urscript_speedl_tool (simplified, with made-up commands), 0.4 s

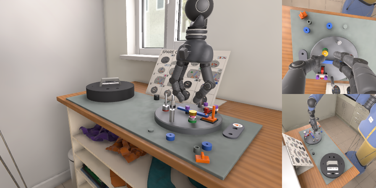R 160 163 546, -1 100 3, -73 -3 68, 23, tips 0 -23 176, 15 23 178, -15 23 178. Base. Camera 278, 0 27 96, 100 1 0

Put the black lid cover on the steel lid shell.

speedl(in_tool([-0.033, 0.270, -0.026, -0.01, -0.01, 0.33]), a=5)
rq_move(213)
set_thumb([0.000, -0.003, 0.002])
set_index([0.000, 0.000, 0.000])
set_middle([0.000, 0.000, 0.000])
set_base([0.000, 0.000, 0.000])
